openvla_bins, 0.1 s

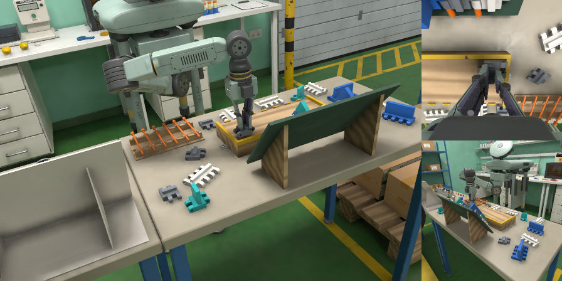R 103 -58 1103, 10 86 51, -92 28 -29, 11. Base. Camera 1462, -10 -86 -51

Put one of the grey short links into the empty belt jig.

128 128 128 128 128 128 1 128 128 128
